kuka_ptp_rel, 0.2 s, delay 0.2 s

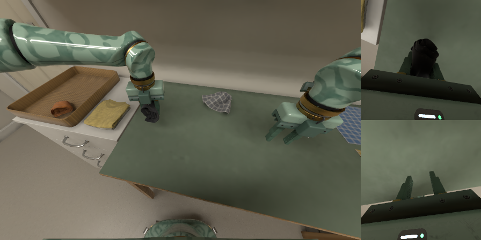R joints 106 74 -85 133 -123 117 31, 387 -302 934, -1 0 -100, -21 -98 0, 42. L joints 121 27 -109 99 -102 92 -137, 515 109 920, -1 -1 -100, 6 -100 1, 35. Torso joints 224. Base. Head 0 50. Camera 194 0 1253, 64 0 -77, 0 -100 0

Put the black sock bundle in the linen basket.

R: PTP_REL {A1 -0.02, A2 0.06, A3 -0.01, A4 -0.03, A5 0.01, A6 -0.04, A7 -0.07}
L: PTP_REL {A1 0.00, A2 -0.07, A3 0.00, A4 -0.05, A5 0.00, A6 0.02, A7 0.01}
L: GRIP(35.1)
SET_base({forward 0.9, left 8.6, turn_left 0.00})
